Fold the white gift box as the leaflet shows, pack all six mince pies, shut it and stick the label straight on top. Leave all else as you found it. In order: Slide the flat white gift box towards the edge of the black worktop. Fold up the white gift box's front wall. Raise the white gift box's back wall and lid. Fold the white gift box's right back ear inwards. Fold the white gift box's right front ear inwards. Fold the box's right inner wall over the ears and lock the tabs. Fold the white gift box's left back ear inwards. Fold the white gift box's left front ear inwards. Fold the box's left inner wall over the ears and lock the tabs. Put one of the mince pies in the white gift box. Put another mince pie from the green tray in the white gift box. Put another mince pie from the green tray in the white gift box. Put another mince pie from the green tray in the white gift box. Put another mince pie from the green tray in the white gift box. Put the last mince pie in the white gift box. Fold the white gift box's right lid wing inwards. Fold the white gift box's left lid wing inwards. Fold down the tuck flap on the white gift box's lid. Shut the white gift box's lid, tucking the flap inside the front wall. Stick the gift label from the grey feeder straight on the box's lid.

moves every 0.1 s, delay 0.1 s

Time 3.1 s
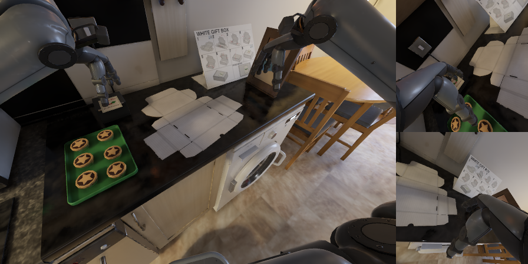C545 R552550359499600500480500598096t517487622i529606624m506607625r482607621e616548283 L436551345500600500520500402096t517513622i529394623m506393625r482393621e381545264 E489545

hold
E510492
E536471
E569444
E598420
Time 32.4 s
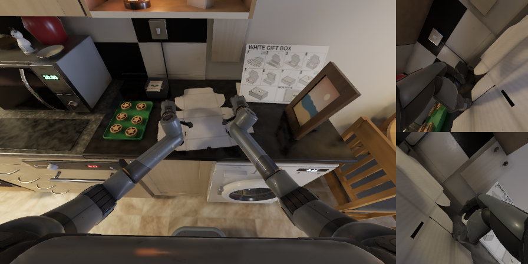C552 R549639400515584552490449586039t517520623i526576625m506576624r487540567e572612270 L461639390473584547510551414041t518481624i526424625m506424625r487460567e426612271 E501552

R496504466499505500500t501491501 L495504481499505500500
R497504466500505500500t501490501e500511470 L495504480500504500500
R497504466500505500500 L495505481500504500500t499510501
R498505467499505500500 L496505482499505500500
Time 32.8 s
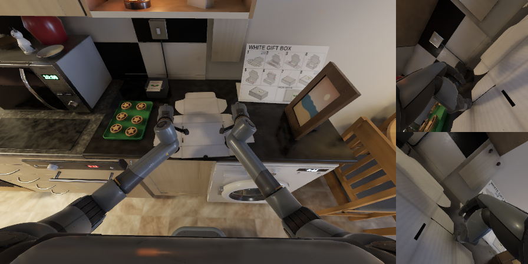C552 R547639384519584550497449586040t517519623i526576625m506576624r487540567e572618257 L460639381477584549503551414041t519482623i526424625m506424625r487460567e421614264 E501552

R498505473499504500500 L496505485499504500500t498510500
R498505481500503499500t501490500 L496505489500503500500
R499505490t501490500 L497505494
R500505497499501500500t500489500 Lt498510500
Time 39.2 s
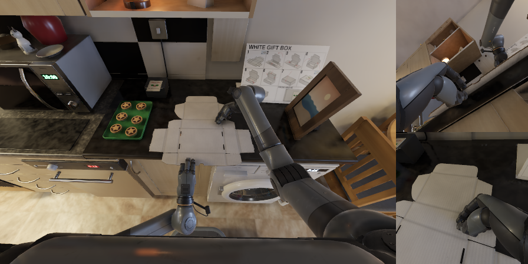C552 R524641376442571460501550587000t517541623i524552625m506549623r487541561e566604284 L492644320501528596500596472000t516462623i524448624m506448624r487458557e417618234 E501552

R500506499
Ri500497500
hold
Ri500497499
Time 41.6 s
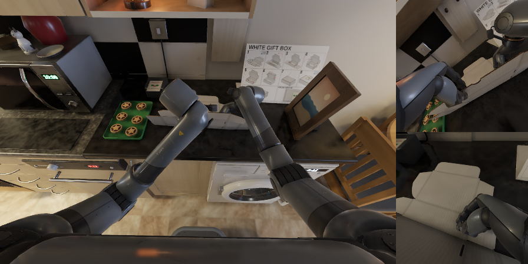C552 R524641377442572461501548587000t517540623i524551625m506548623r487541561e566604285 L492599354500599513498513401000t516463623i524449623m506448624r487458557e440613274 E501552

L500497509496499500500e501492512
R501508498
Li499512495r500499499
hold
R502504497 L501502499499500500500
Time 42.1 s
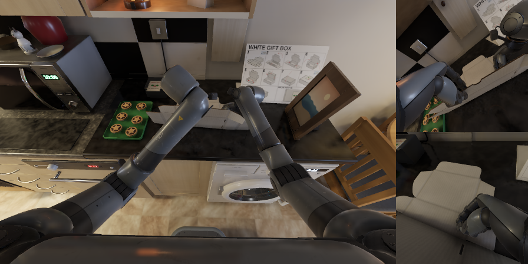C552 R524641377442572461501548587000t517540623i524551625m506547623r487541561e566604285 L492598356500600507499507400000t516463623i524449623m506448624r487458557e441609281 E501552

R508485495498501501500t500498499i500503500m500508502r500500501 L501508486497500500500e490502496
R516465494497501502500t500489500i501511501m500513501r500499504 L501516472494500500500e485505490
R524454495497503505500t500482500i502517500m500520501r500499505 L499522468492500500500e490509483
R531456497495505508500t500497501i500503500m500504501 L499526469491500500500e496512479
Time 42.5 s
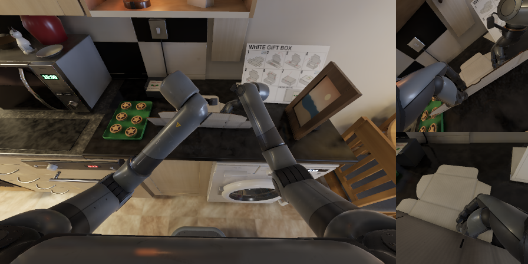C553 R527634375441570460501550586001t517537623i524555625m506555624r487541562e568604284 L492602350500600503498503400000t516463623i524449624m506448624r486457556e437610278 E501552

R535467503493507511500t500498500i500503499m500503500r500500502 L500530473491500500500e497512478
R534478512492508513500t500496500i501505500m500505500 L500534478491499500500t505470486e496511478
R530493523491509514500t500488500i501513500m500513500 L500538483492499500500
R524503529491509513500t500484500i502517500m500516500 L500540488492500500500
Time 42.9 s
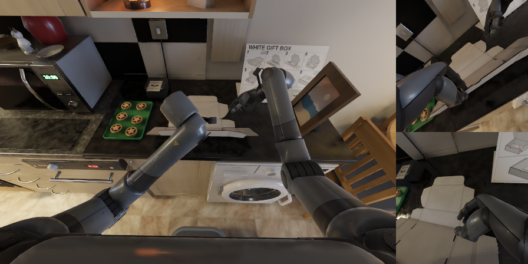C552 R541619377427557461502558581019t517528623i525564624m506564625r487540566e573599288 L492614338500600492498492400000t516463623i524449624m506448624r486457556e435615269 E501552

R513505521494506508500m500512500 L499541493493500500500
R504502509498503503500 L498539497495500500500
R501501501 L499525498497500500500
R501500499 L500510499
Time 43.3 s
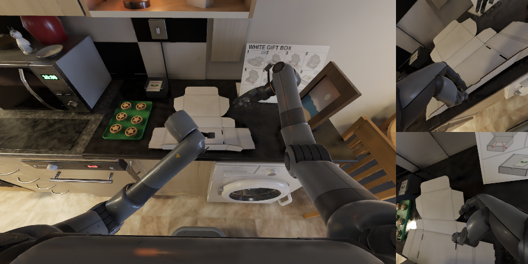C553 R547620385417543463500566575051t517513623i527581625m506581625r487540566e573591294 L492631333500599484499484401000t516463623i524449624m506448624r486457556e432618260 E501552

hold
hold
hold
hold
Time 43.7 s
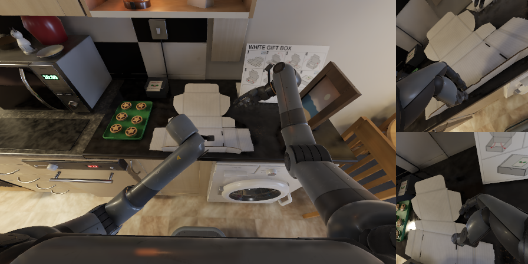C552 R547620385417543464501566575052t517512623i527581624m506581625r487540566e574591294 L492634333500599483498483401000t516463623i524449624m506448624r486457556e432618259 E501552

hold
L500503500
L500504500
hold
L500505500
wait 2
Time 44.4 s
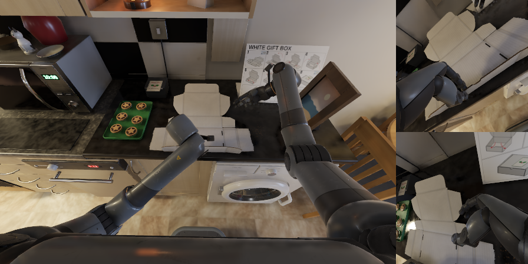C552 R547620385417543464501566575052t517512623i527581624m506581625r487540566e574591295 L492634334500599484498484401000t516463623i524449624m506449623r486457556e432618260 E501552

hold
L500506506494500501500
L500507512490499501500
L500508514488499501500e507492523
L500509515487500501500m500511494e501489526
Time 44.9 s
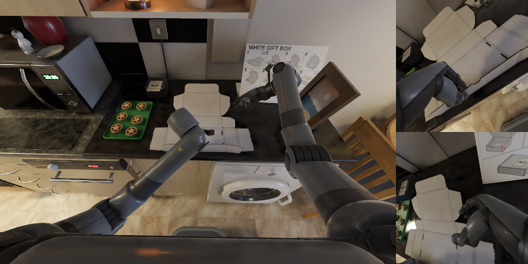C552 R547619385417543464501565576052t517512623i527581624m506581625r487540566e574591295 L492634337500597475499475403000t516463623i524450623m506450623r486457556e434618264 E501552

L500511515486500500500e504489525
L500511513486500500500e503490522
L500508506493500500500e497493512
L500505498501500500500e490498500
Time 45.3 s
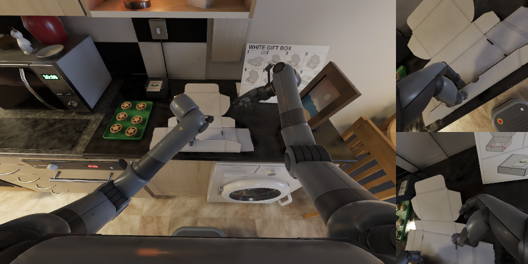C552 R547620385417543464501566575052t517512623i527581624m506581625r487540566e574591294 L492635341499591458499458409000t516462623i524449624m506449624r486457556e436612274 E501552

L499501490509500500500e485504488
L499499485514500500500
L500500484515500500500
L500502485514500500500
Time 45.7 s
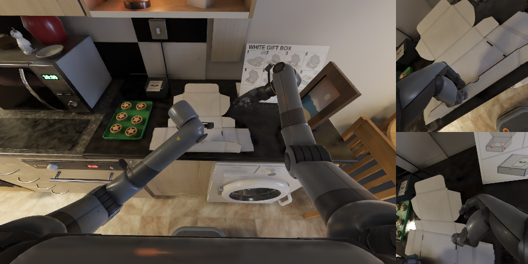C552 R547620385417543464501566575052t517512623i527581624m506581625r487540566e574591294 L492634338500596472499472404000t516462622i524449624m506449624r486457556e431613271 E501552

L500504489510500500500
L500505493505500500500
L500505497
hold
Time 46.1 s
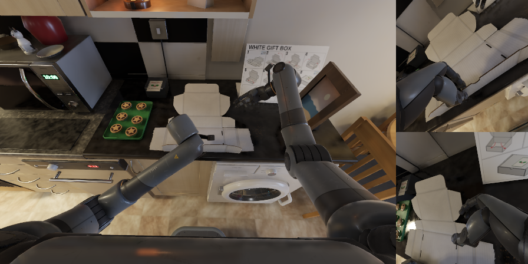C552 R547620385417543464501566575052t517512623i527581624m506581625r487540566e574591295 L492634335500599485499485401000t516463623i524449624m506449623r486457556e426615265 E501552

hold
hold
L500505500
L500505501
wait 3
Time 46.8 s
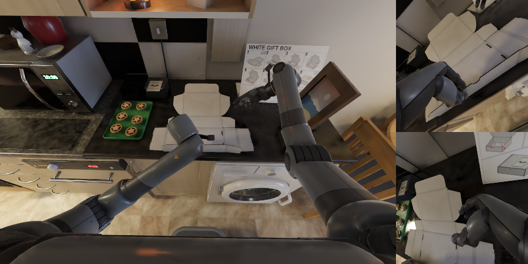C552 R547620385417543464501566575052t517512623i527581624m506581625r487540566e574591295 L492634335500599485499485401000t516463623i524449624m506449623r486457556e426615265 E501552

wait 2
R498511502496504506500
R497522502491508511500
R496527502489509512500
R494525503490509512500
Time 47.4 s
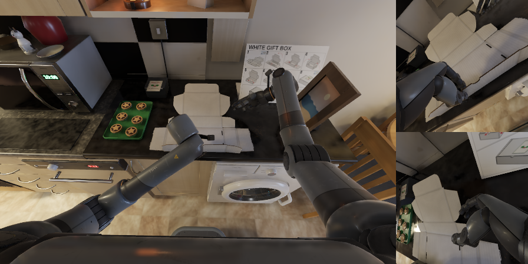C552 R546625385411531467499572569052t517512623i527581624m506581625r487540566e573591295 L492634335500599485499485401000t516463623i524449624m506449623r486457556e426615265 E501552

R490521502492508510500
R484515502494506507500
R476509501497504504500
R471504501
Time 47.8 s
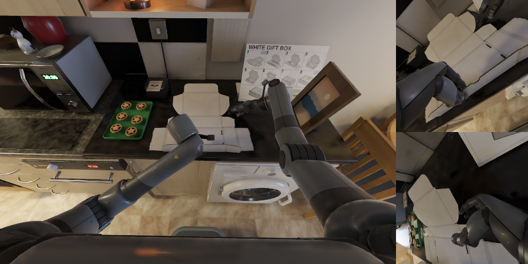C552 R540632386405515474496579561052t517512623i527581624m506581625r487540566e570591296 L492634335500599485499485401000t516463623i524449624m506449623r486457556e426615265 E501552

R474501499502499502500
R480498497506497503500
R489497494511496505500
R496498492515495507500 L501505500t504470485i499514493m500509495
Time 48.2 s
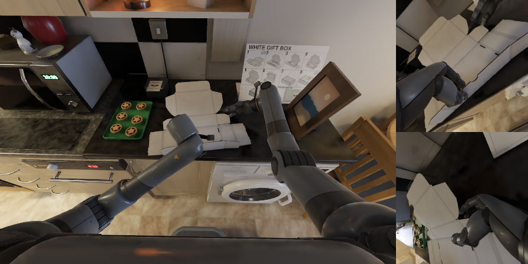C552 R531632385405514473492574566053t517512623i527582624m506582625r487540566e566596293 L492634335500599485499485401000t517463623i524448624m506451623r486457556e426615265 E501552

R500497491516494508500m500499499
R500497491516494509500r500500501
R501497492517494509500m500497499
R502497493517493508500m500497500
